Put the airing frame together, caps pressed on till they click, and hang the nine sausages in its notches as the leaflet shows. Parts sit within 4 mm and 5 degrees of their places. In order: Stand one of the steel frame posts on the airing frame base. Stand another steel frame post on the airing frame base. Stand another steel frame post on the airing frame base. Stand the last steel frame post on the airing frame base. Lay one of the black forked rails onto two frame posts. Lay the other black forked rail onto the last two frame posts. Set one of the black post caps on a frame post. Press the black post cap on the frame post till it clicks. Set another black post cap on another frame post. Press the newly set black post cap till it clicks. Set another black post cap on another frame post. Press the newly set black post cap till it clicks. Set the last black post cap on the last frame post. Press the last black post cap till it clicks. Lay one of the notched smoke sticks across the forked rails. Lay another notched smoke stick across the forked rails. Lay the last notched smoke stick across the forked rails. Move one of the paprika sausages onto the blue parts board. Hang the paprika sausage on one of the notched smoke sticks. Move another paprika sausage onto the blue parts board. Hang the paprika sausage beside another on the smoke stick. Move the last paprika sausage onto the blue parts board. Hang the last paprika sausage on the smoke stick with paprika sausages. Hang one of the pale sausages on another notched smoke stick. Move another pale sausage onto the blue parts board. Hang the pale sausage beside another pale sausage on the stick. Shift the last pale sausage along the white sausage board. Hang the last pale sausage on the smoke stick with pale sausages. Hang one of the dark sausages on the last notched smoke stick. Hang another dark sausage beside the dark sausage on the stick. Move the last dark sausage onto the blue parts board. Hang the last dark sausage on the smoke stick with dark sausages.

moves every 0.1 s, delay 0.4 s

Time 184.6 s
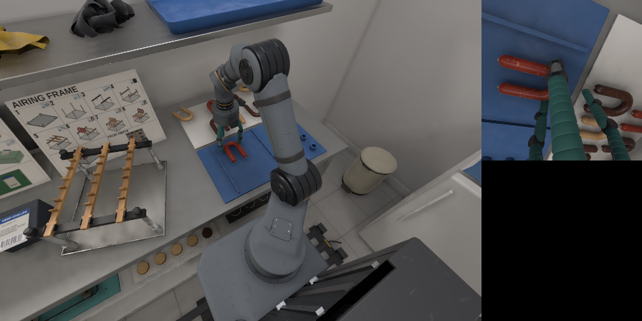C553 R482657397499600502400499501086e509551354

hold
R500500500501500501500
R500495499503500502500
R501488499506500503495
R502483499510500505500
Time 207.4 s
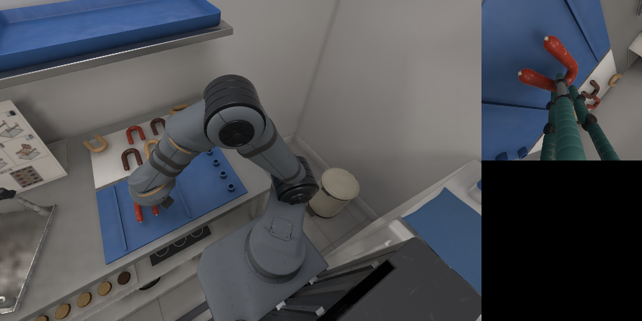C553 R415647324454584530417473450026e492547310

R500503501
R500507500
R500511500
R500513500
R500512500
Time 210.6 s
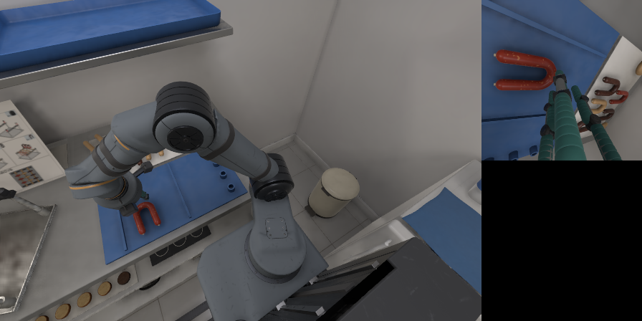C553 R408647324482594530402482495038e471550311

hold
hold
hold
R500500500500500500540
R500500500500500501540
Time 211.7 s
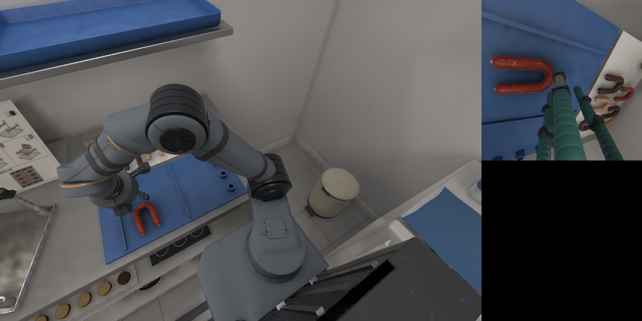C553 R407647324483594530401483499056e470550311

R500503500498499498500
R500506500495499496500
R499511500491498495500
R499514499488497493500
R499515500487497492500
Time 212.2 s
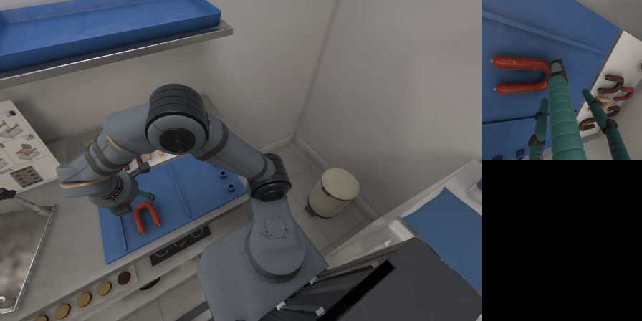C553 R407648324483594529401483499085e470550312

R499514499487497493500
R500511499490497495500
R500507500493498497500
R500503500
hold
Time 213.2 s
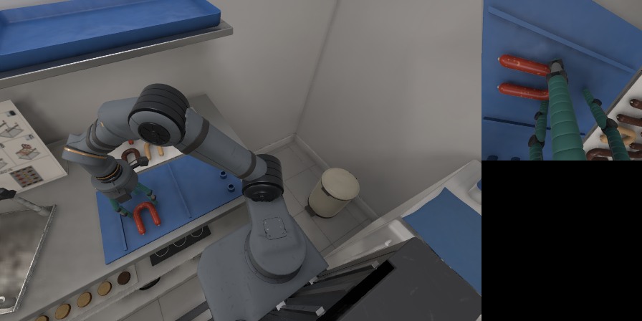C553 R407657324499600501400499494085e460556321

hold
hold
R500500500
hold
R500499500501500501500
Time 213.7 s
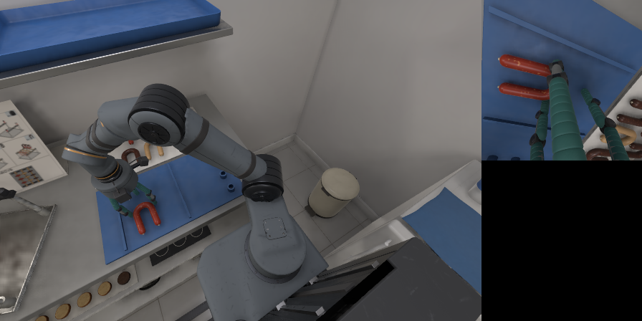C553 R407657324499600501400499494078e460556321

R500493500503500502500
R500486500506500504495
R501482500511500506500
R501480499515500508500
R499479499516501509500
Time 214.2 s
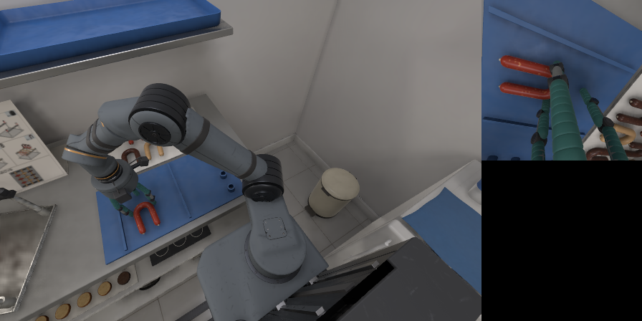C553 R407656323497600503400497494075e461555320

R497478500515503509500
R491474503514507508500
R485469505514510506500
R481466504516509505500
R479462504517507506500
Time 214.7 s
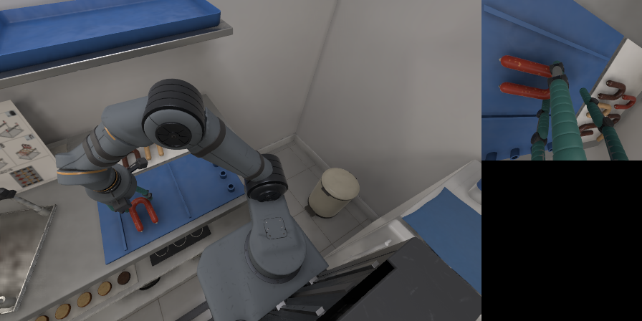C553 R406645324482594529402483494075e471549312

R479460504518507506500
R479459504518507506500
R478459503518506506500e479509480
R478459503519506506500
R479459504519506507500
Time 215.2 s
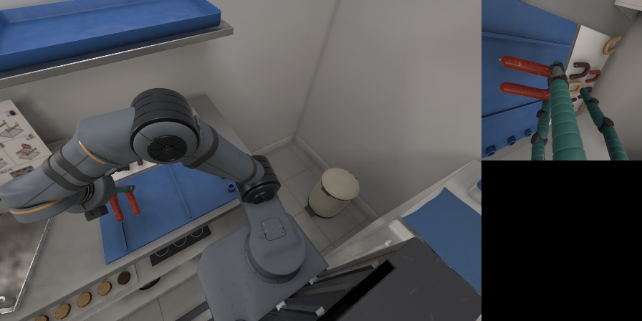C553 R397625326478579557404472502075e465548303

R478459503518506507500
R479459503518506506500
R480460502518506506500
R483467501515505505500
R488476501512504503500
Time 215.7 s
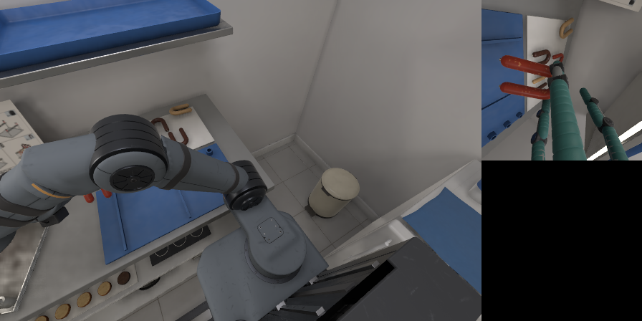C553 R385601328478553582409459502075e454552292

R494488502507502502500
R498497501
hold
hold
hold
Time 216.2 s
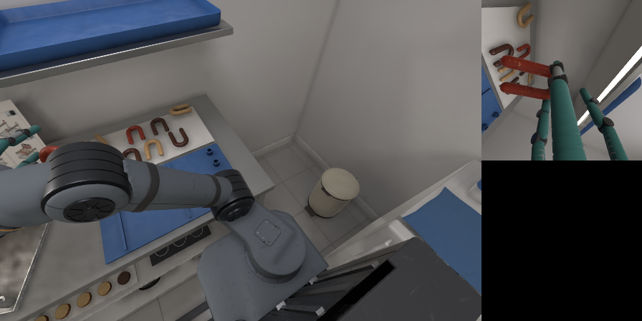C553 R377586329481531593412452499075e444555285

hold
hold
hold
R499500500
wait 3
B500502500
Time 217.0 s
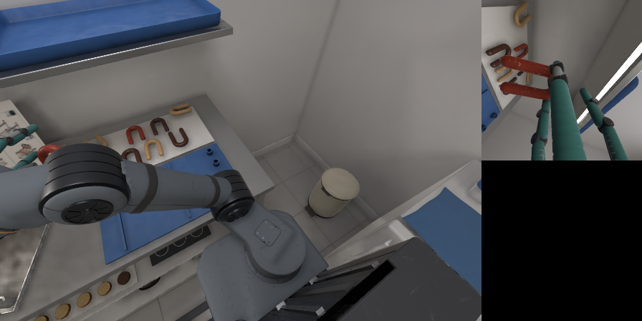C553 R377586329481531593412452498075e443555285

B500508500
B500517500
B500527500
B500535500
B500542500
B501549500
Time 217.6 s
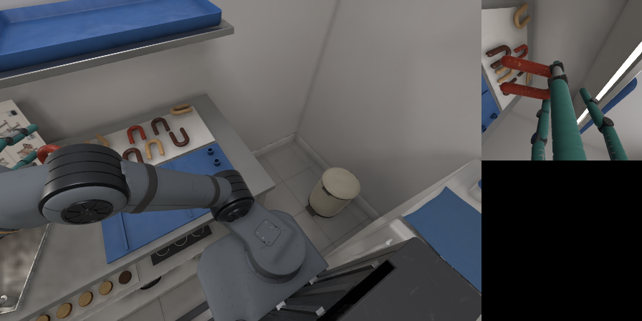C553 R377586329481531593413452498075e443555284

B501555500
B500560500
B500564500
B501567500
B501568500
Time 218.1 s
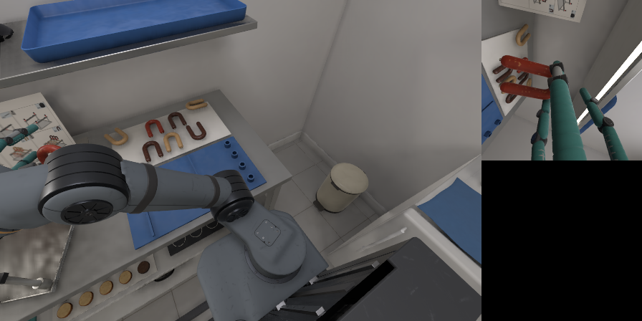C553 R377586329481531593412452498075e443555284

B500568500
B501566501
B501564501
B500562500
B501558500
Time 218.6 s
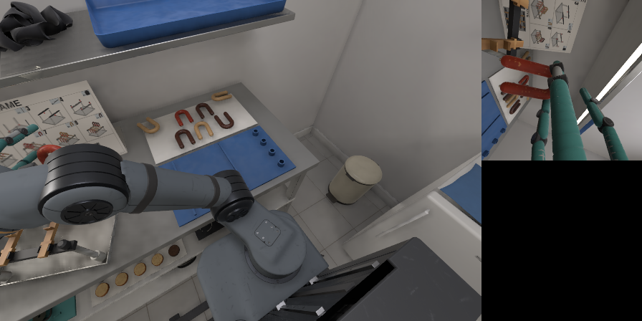C553 R377586329482531593412452499075e447555286

B501552500
B500545500
B500537500
R502499500500500500500 B500530500
B501523500
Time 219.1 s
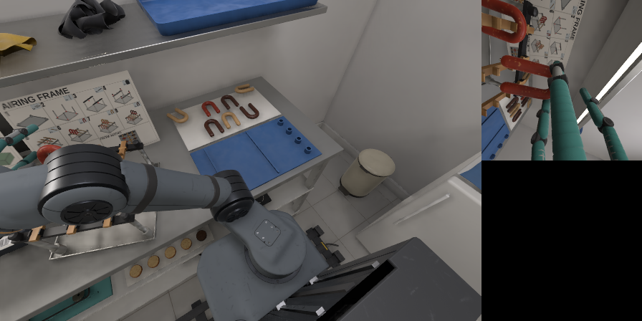C553 R377586329482531593412452499075e444555285

B501514500
hold
hold
hold
hold
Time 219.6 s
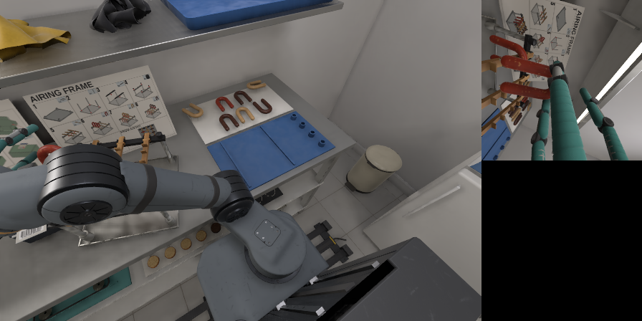C553 R377586329482531593412452499075e444555285

R499501500
hold
hold
hold
R500501500
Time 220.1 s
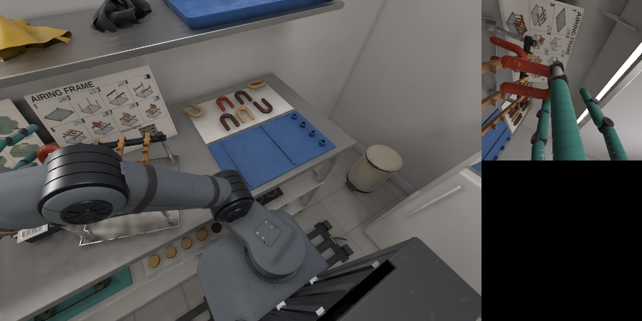C553 R377586329482531593412452499075e443555285

R501504501
R502509502499500500500
R503519503
R503529502499500499500
R502537501
R501540500
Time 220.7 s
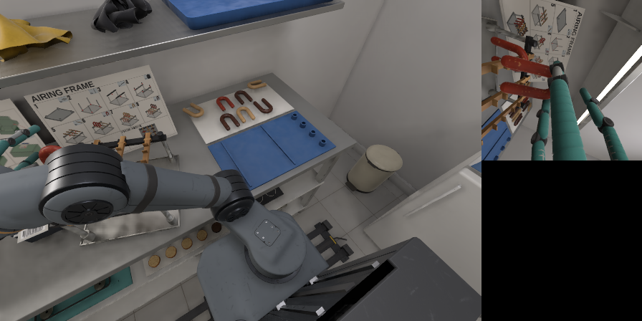C553 R377588329482531593412452499075e443556285

R501533499
R500521499
R500510499
R500502500499500500500
hold
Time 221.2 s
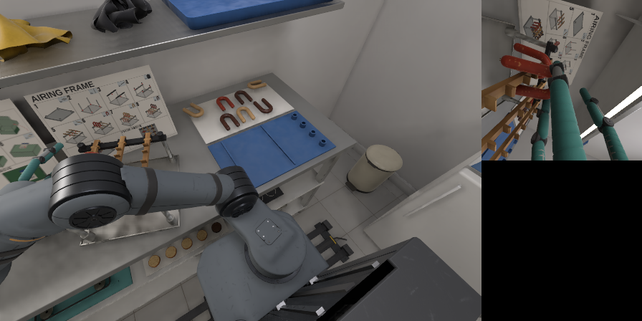C553 R378607330482531593412453499075e441562285

hold
R500500500
hold
R501501500
R501502499
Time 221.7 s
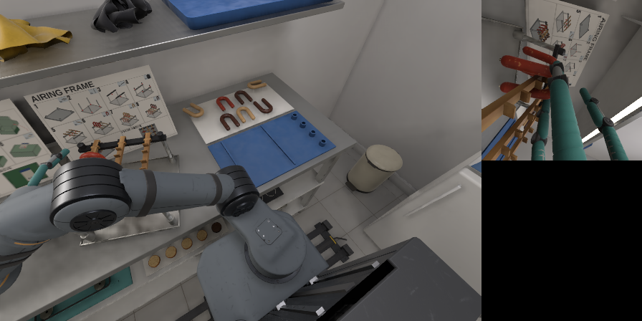C553 R378609330482533593412453500075e441563285

R501504499500501501500
R501507500
R500509501500500501500
R500510501
R500508501
R500505501
R500503501
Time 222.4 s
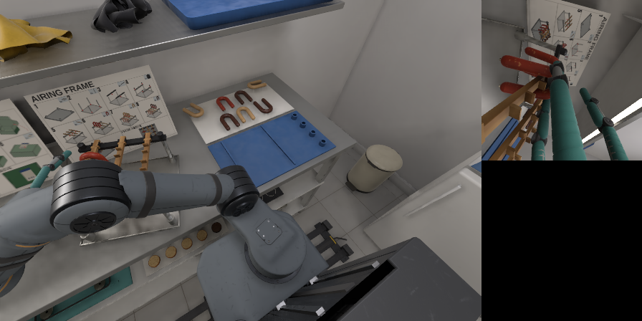C553 R379612330482532593412452500075e440565284

hold
hold
R500501500500500500510
R500501500500500500507
hold
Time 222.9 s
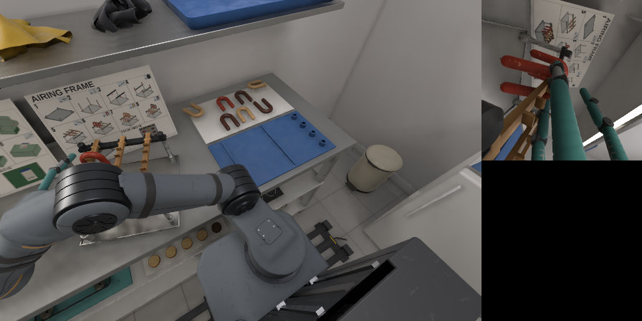C553 R378615330482532593413451500075e439566284

R500499499
R501495496
R503489493
R512482492
R522476494
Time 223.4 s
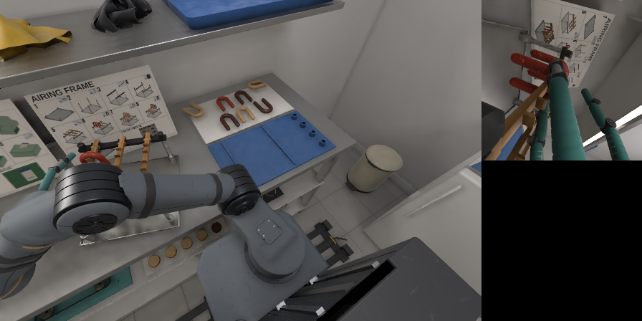C553 R378615330482532593413451500082e440566284

R534473501e528479508
R542472508e536475514
R546471511e540473517
R544473510e538478516
R535479508e529483513
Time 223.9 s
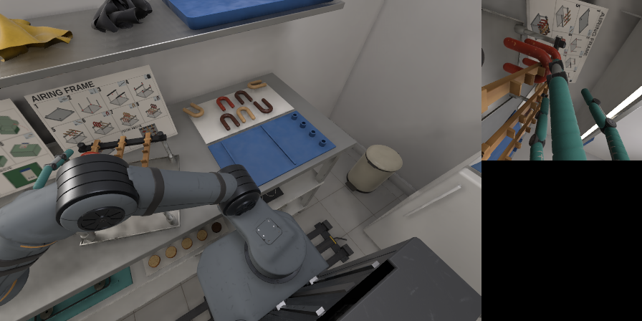C553 R388605327481532593413451499082e449558286

R524486506
R511493503
R503498501
hold
hold
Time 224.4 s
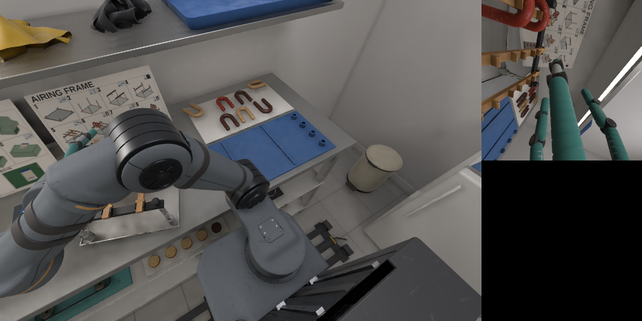C553 R407593331481532593413451499082e465547292

hold
B500495500
B500487500
B499478500
R502499502 B499469500
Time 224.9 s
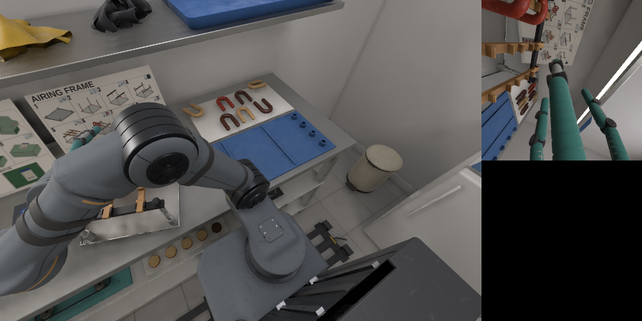C553 R409592332482532593413451500082e468546294

B500461500
B500454500
B499448500
B499442500
B500438500
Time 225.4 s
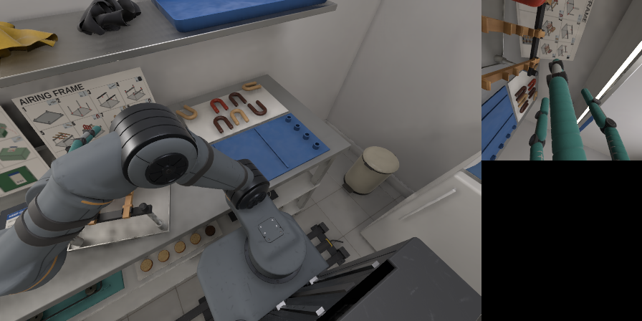C553 R409591332482532593413451500082e466546293

B499435500
B499433500
B500433500
B499433499
B499434499
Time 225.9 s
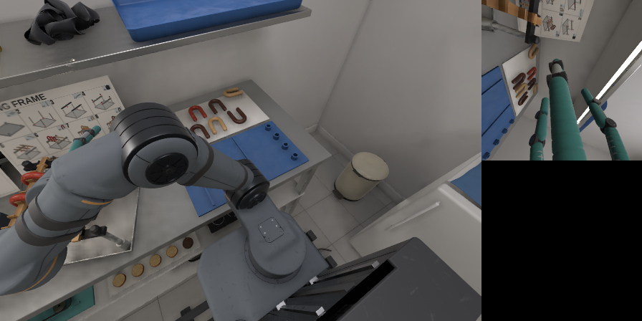C553 R409592332482532593413451500082e468546293

B500437500
B499441500
B499447500
B500452500
B500459500
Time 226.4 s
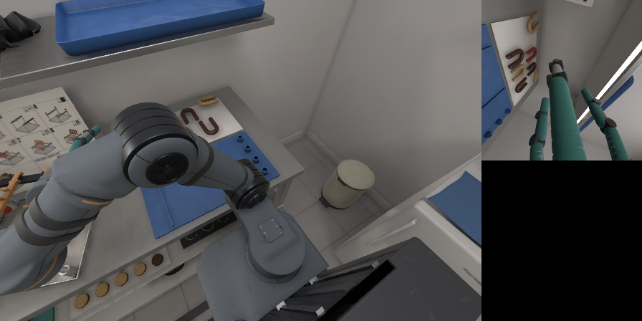C553 R409591332482532593413451500082e468546294

B500467500
B499476500
B499484500
hold
hold
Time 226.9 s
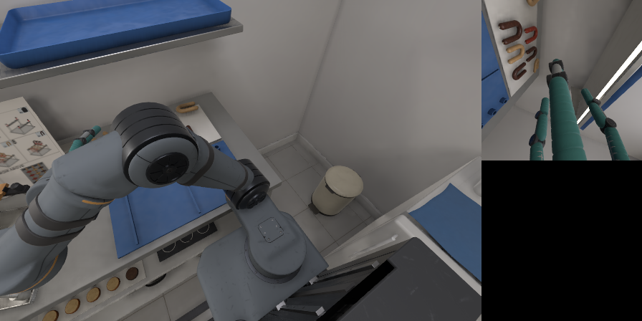C553 R409591332482532593413451500082e467546293

hold
hold
hold
hold
hold
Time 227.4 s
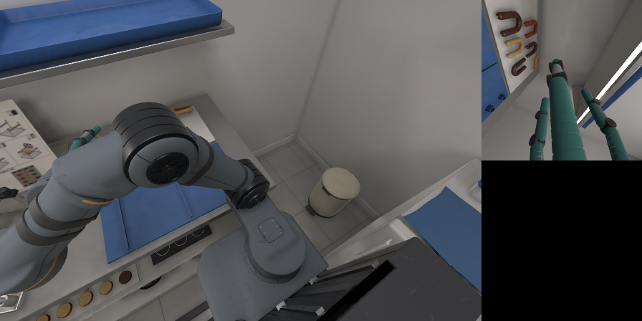C553 R409592332482532593413451500082e468546294

hold
hold
hold
R498503502499500498500
R495508505498501495500
R491515510496501492500
